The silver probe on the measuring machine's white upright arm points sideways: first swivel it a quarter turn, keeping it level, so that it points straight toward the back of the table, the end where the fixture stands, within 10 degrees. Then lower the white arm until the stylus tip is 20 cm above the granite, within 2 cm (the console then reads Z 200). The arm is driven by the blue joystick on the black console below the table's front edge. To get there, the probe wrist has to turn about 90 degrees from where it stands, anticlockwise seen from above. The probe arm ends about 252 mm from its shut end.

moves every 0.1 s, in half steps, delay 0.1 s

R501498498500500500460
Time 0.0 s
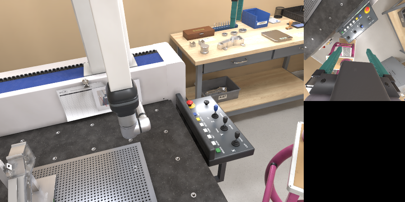C536 R576584484500600500551500586080e650534422

R489506491500496500460
R472520481497492501460
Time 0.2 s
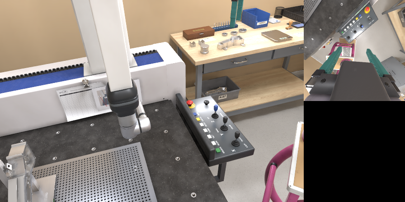C536 R574586483500600500549500587057e650534423

R451536465495486504460
R433548457492482505460
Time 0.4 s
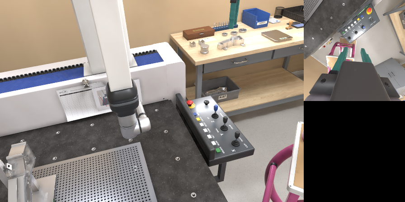C536 R568590479499600497544503590026e648534423

R422554451492478505460
R420558451492478505500
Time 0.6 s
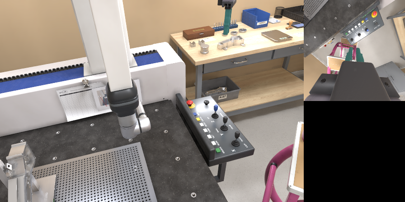C536 R560596474498600494537506593000e644535425

R421556449492478505500
R421556449492478505500
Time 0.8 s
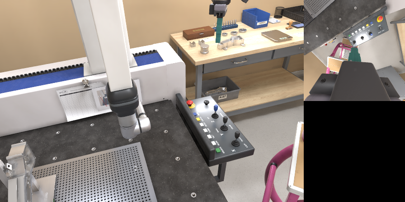C536 R551603469497600491529509595000e639536427

R421556449492478505500
R421558452491478506500
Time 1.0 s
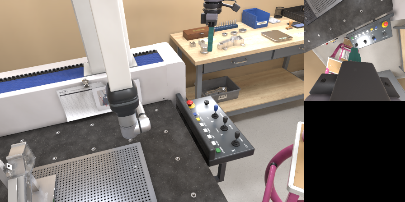C536 R542609464497599488521513597000e633537430

R421558452491478506500
R421556452494478506500
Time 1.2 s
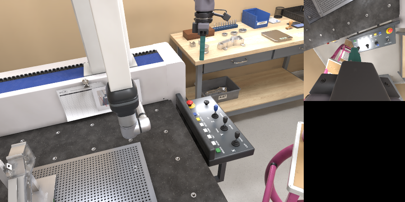C536 R536614461496599485515515598000e627540432

R421556452494478506500
R423556453491478506500
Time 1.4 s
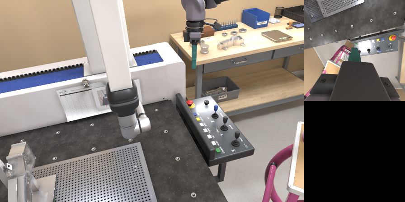C536 R527621456496598483506517598000e620543434

R421556452491478506500
R421558452492478505500
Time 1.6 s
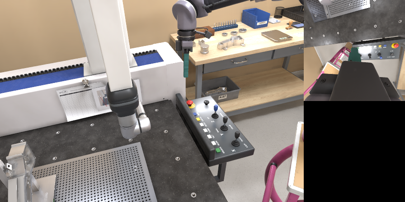C536 R516628449496598478495522598000e613547436

R422558455492478505500
R422558455491478506500
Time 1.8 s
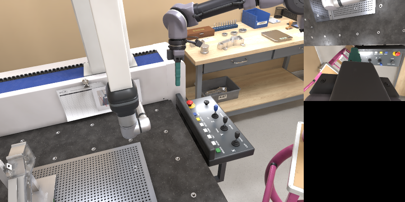C536 R508635445496597475487524596000e605552439

R425558457492482505500
R427556458495484504500
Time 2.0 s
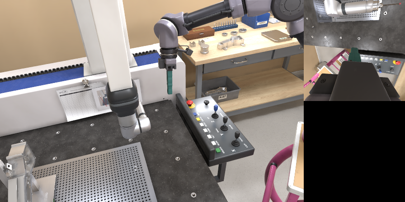C536 R501640441497596473481526595000e597558440

R430552465497490505500
R437546469498496503500
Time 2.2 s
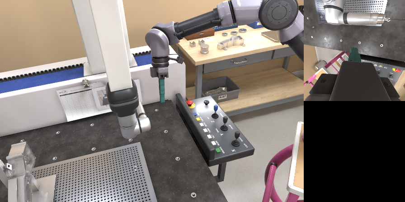C536 R494646438497596471477527593000e589564441

R449540476
R460532481
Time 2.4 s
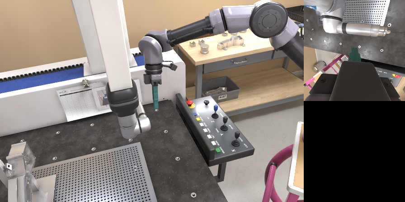C536 R488651435497596471477528593000e584569440

R471522487
R479514492
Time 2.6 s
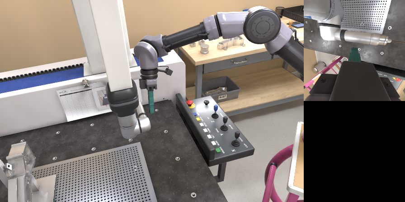C536 R483654433497596471477528593000e581573440

R490506497
R498502499
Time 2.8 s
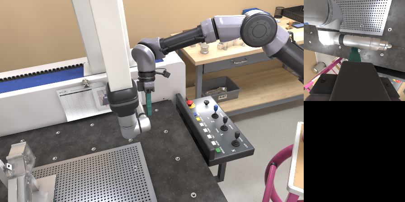C536 R483655433497596471477528593000e579574440

hold
hold
hold
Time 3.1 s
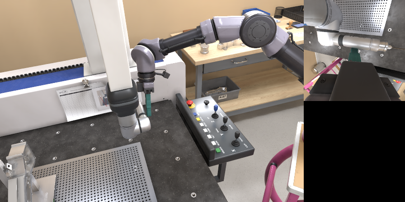C536 R483655433497596471477528593000e579574440

hold
hold
R504494498
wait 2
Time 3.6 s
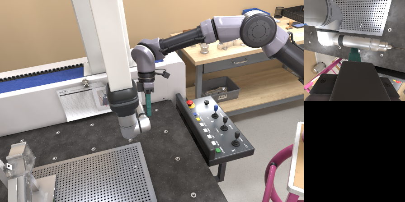C536 R483655433496596471477528593000e579574440

hold
R492498502
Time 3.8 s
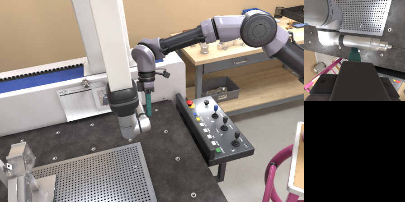C536 R483655433496596471477528593000e579574440

R479498508
R468502514499500506500
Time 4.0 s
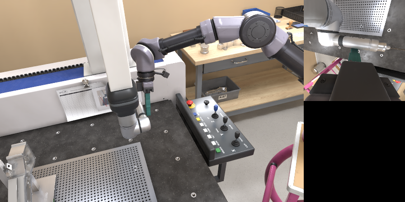C536 R480655434496596471477528593000e577576440

R460502516497502512500
R442504519497506517500
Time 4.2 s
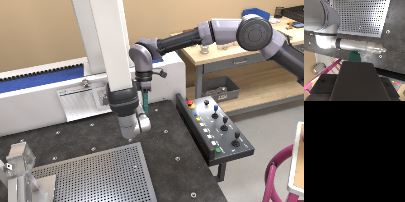C536 R477655436492595469476528593000e577578441

R425504515496506521500
R413504508497506524500
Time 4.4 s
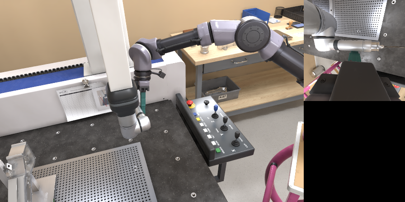C536 R473655438488594468476528593000e575581443

R407506502497508524500
R404504488494510525500
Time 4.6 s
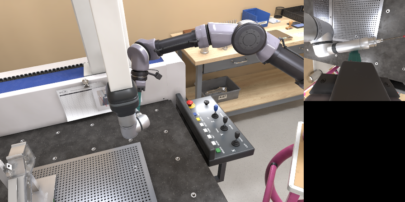C536 R464656439478592467476528593000e573585444

R405502480494510525500
R408502470494508525500
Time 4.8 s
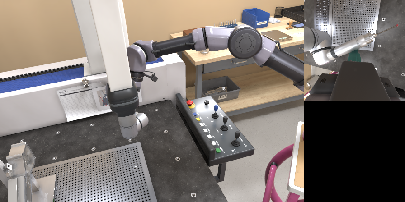C536 R457657439471589466476528593000e571589445

R412498460494508525500
R416496449494510525500
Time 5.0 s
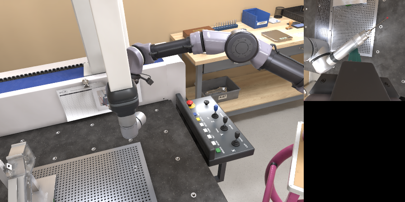C536 R452657438465587465475528593000e569592445

R420492440494510525500
R424488428494508525500
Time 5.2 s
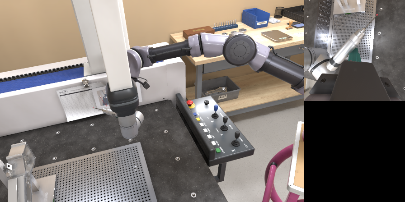C536 R445657435458584465476527593000e568594444

R430484422493506524500
R443482421493504519500
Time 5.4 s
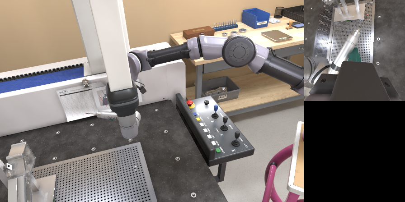C536 R440657431451580465476527593000e567595442

R454480421494504513500
R466478425
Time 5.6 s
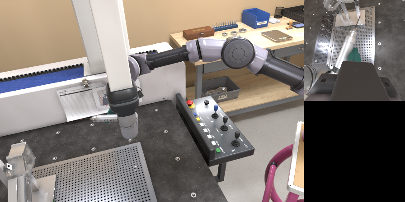C536 R435657426447577465477527594000e566596441

R474476431
R481476439
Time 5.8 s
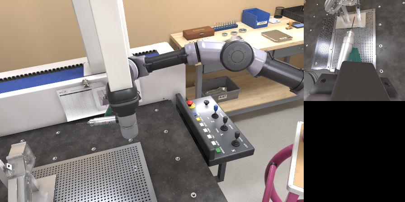C536 R434656424447577465477527593000e564597439

R487476445
hold
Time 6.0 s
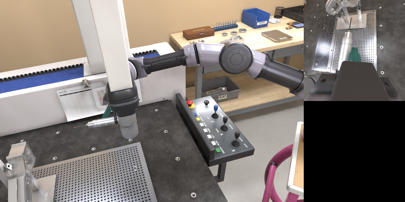C536 R433656423446576465476527593000e564598438

hold
hold
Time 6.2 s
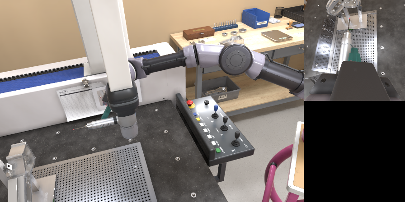C536 R432656422446576465476527593000e563599437

hold
R500478465
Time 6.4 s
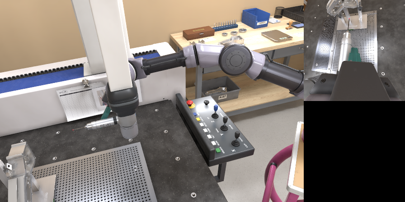C536 R432656422446576465476527593000e563599437

R503478469
R512478491
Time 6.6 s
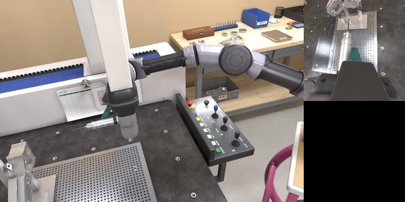C536 R432656422446576464476527593000e563599437

R526476518
R548478552
